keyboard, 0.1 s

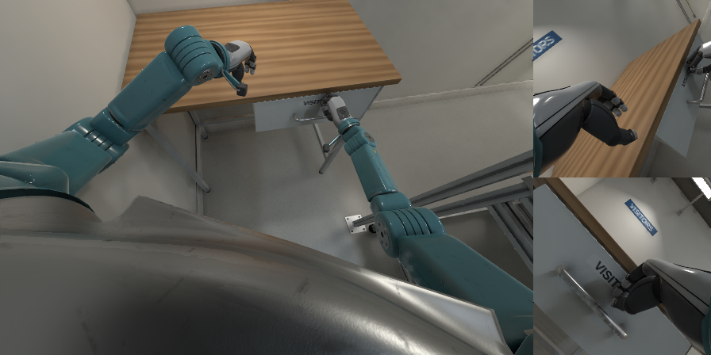R 218 508 515, -13 66 74, -24 -74 62, 3, tips 15 37 125, 21 56 125, 4 56 125. L -58 351 466, 10 94 32, -38 33 -86, 40, tips 15 -19 125, 21 -74 126, 4 -75 125. Base. Camera 1284, 0 91 40, 100 0 0

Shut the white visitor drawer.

R> z2
